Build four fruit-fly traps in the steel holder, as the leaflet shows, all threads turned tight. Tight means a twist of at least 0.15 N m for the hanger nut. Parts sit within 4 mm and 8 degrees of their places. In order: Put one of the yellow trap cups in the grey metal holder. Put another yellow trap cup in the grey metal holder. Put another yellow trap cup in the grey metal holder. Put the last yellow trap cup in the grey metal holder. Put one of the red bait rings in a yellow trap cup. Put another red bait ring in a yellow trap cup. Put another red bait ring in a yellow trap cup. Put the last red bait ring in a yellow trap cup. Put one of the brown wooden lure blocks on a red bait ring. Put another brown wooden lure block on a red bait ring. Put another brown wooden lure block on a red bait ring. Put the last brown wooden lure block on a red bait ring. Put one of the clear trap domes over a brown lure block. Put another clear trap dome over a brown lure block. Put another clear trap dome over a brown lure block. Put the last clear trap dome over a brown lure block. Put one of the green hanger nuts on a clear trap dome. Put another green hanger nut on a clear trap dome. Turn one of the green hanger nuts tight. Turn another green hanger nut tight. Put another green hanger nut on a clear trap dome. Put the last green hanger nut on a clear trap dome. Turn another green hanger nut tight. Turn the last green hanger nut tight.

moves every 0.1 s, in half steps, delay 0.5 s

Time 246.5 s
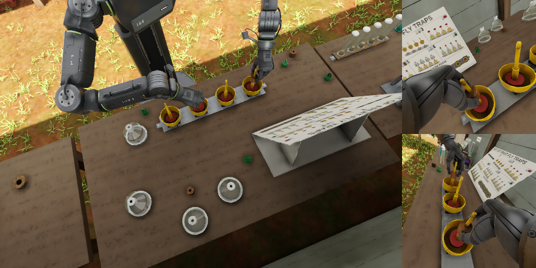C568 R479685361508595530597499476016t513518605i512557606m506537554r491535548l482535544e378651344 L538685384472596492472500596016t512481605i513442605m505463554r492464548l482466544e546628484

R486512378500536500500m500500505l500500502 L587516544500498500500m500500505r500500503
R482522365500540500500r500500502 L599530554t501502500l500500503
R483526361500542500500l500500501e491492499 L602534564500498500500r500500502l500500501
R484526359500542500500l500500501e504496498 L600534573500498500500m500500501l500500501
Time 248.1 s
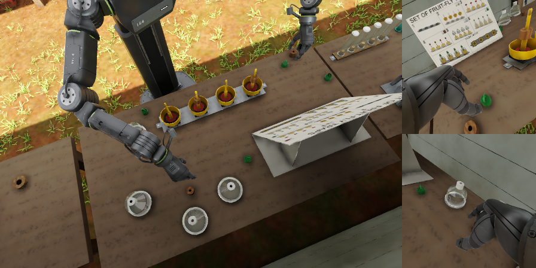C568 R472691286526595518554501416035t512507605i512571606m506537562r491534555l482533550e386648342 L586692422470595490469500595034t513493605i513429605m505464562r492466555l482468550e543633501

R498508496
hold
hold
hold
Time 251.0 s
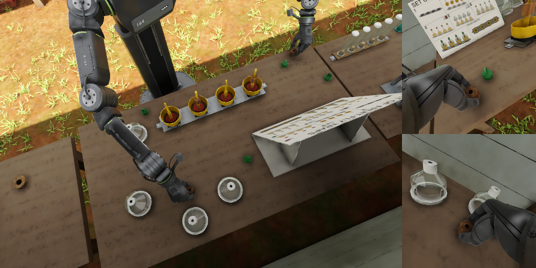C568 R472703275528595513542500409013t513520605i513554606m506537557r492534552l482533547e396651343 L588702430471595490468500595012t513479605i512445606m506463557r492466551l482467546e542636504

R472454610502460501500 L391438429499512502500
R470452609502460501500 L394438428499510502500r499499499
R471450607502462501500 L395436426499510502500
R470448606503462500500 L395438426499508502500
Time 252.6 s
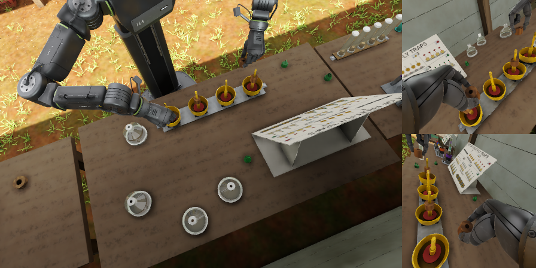C568 R455669339511595528594500465013t513519605i513553606m506537555r492535549l482535544e354637348 L521665384469595497488500599013t513479605i512445606m506462554r491465548l482465544e546623480

L491508496
R498500506502498501500
hold
R500498503
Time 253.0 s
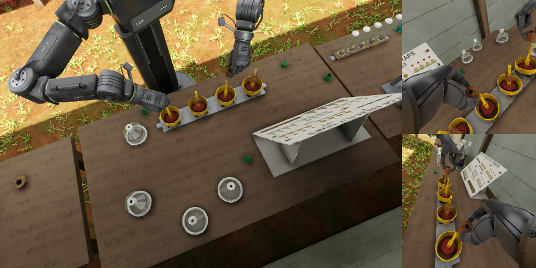C568 R450666349508595529597500476013t513519605i513553606m506537555r492535549l482535544e351635349 L509665373469595497489500599013t513479605i512445606m506462554r491465548l482465544e545622470

hold
hold
hold
hold
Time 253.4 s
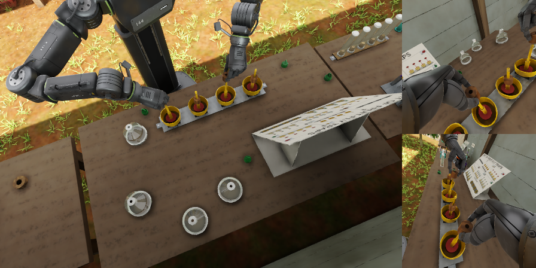C568 R450666350507595530597500477013t513519605i513553606m506537555r492535549l482535544e350635349 L508666372469595496489500599013t513479605i512445606m506462554r491465548l482465544e545623468

L500500503
L502500504
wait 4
R502502501498500499500 L499502502498500499500
R503506502 L500506503
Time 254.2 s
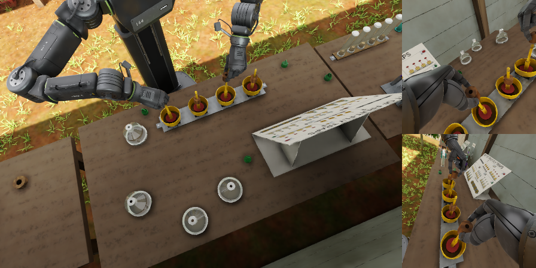C568 R450666350507595530597500477013t513519605i513553606m506537555r492535549l482535544e350635349 L508666373469595496489500599013t513479605i512445606m506462554r491465548l482465544e545623469

R505510503 L500510503
R503512502500500497500 L500512503
R500514503 L500512503
R499514502 L500512503
R499512502 L499512502
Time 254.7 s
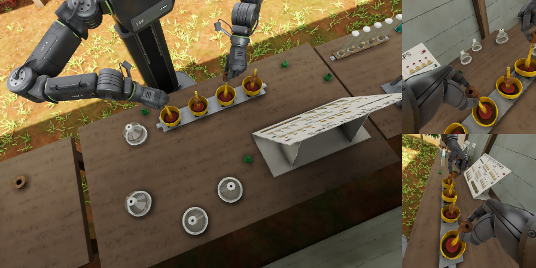C568 R450667350507595530597500477013t513519605i513553606m506537555r492535549l482535544e350635349 L509667373469595496489501599013t513479605i512445606m506462554r491465548l482465544e545623469

R500508503
hold
hold
hold
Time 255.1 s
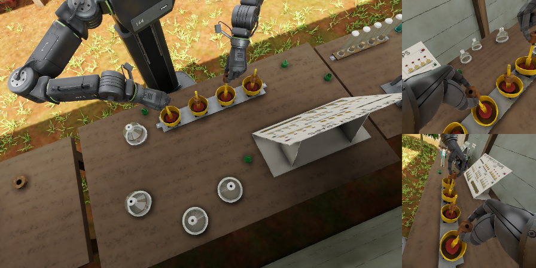C568 R451669350508595530597499477013t513519605i513553606m506537555r492535549l482535544e350636349 L509669373470595496489501599013t513479605i512445606m506462554r491465548l482465544e545624469

R498518503499500502500 L499518504
R498538503 L499538504499500502500
R499558502500500503500 L499560504
R499568502 L500568503e497528493
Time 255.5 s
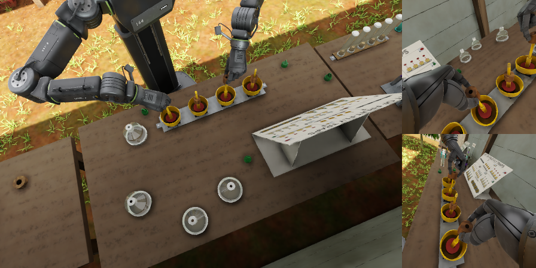C568 R451670350508595530597499477013t513519605i513553606m506537555r492535549l482535544e350636349 L509670373470595496489501599013t513479605i512445606m506462554r491465548l482465544e545625469

R499564502 L500566503
R499554502 L499552502498500499500
R499536502 L498536503
R499520502 L499522504
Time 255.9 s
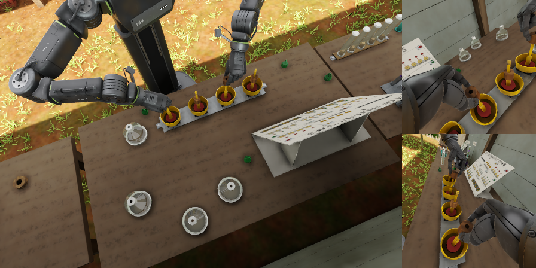C568 R451677350507595530597500477013t513519605i513553606m506537555r492535549l482535544e350637350 L509677373469595496489501599013t513479605i512445606m506462554r491465548l482465544e545627469

R499510502 L500510503
hold
hold
hold
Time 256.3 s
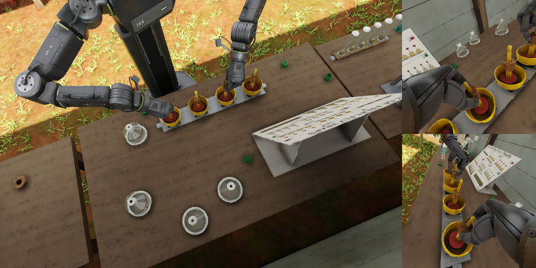C568 R451686350507595530597500477013t513519605i513553606m506537555r492535549l482535544e351641350 L509686373469595495489501599013t513479605i512445606m506462554r491465548l482465544e544631469

hold
Rt500505499i501495499 Lt500496499i501505499
R500496503t499500500i500499500 L499496502t499500500i500501500
R500492503t500499500i500501500 L499492502t500501500i500499500
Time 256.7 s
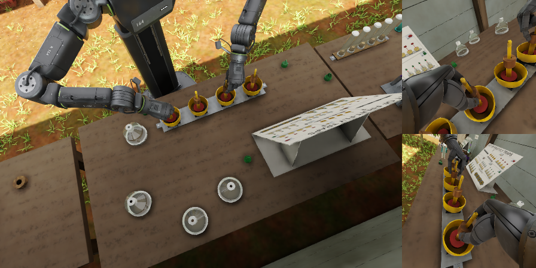C568 R450687350507595530597500477013t513519605i513553606m506537555r492535549l482535544e351641350 L509686373469595495489501599013t513479605i512445606m506462554r491465548l482465544e544632469

R499486502t500498500i500502500 L499486502t500501500i500498500
R499476502t501498500i500502500e501486496 L500474503t500502500i500498500
R500468497t501497500i500503500 L507462500t500503500i500497500
R500464486498498499500t500493500i500510499m500499502r500500502l500500501 L527450497501500498500t500508500i500491500m500501503r500501502l500501502
R503468471500496500500t500488500i500515499m500498503r500499504l500498504 L550444488501498496500t500512500i500487500m500500505r500501504l500501503
R508486447500492500500m499500505r500499503 L579452477502496494500t500509500i500488500m500500505r500501503
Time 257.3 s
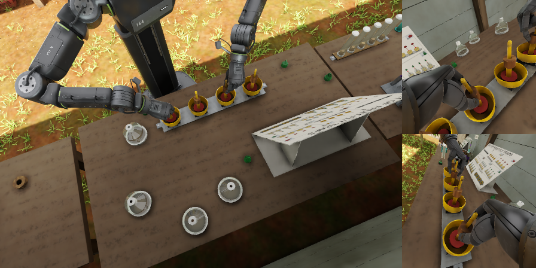C568 R451686350507595530597500477016t512518605i513555606m506537555r492535549l482535544e351641350 L509686373469595495489501599015t513481605i512444606m506462554r491465548l482465544e544632469

R517500431500488500500t500495500m499500505l500499502 L603464467502494490500i500493499m500500505l500500502e497482480
R527502434500482500500t499500500m500501504r500500502l501500501 L610482458502494487500i500498499m500501504r500500502e494484464
R536496452500478500500t500501500l501500501 L602494452502494487500l500500501
R536492486500478500500t500501500 L580500451502492487500l500500501
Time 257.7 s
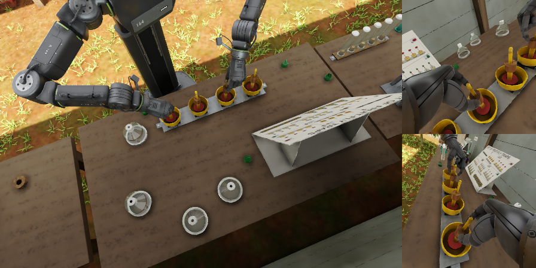C568 R451681347507595529597500478027t513511605i513564606m506536556r492534550l482534545e351639349 L513678372470595495488501599026t512488605i512435606m506463556r492466550l482466546e545629469

R532492513498482499500m500500501r500500502l500500501 L557500454502492487500r500500502l500500501
R525494527498486499500l500500501 L530500460501494488500
R518496527l500500502 L512500469501496491500r500500502
R509498519 L501500481500496493500l501500501
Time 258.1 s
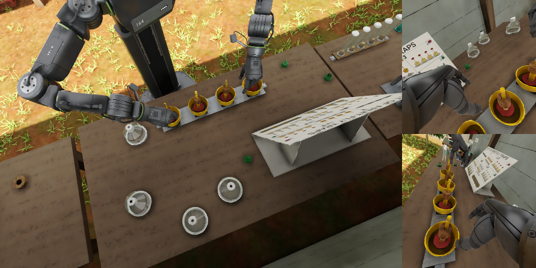C568 R454681337504595531599500485035t513506605i513571605m505536561r492534553l482533547e358642346 L528674366475597496486501599034t512493605i512429605m506463561r492466552l482466548e544626465

R503498510500498500500 L499498492501498496500
L498498499
Ll500501501
hold
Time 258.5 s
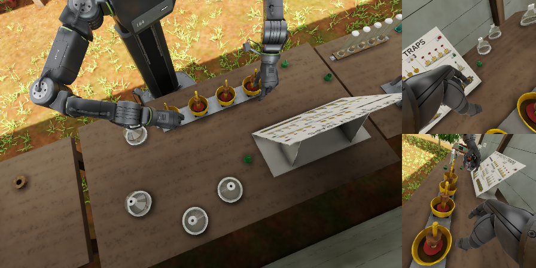C568 R459680339501595530600500496035t513507605i513571605m505537562r492534555l482533549e364643345 L538675358482598497482500598034t512493605i512429605m506464562r492466555l481466549e541626457

hold
B501500497
B505501489
B510503476
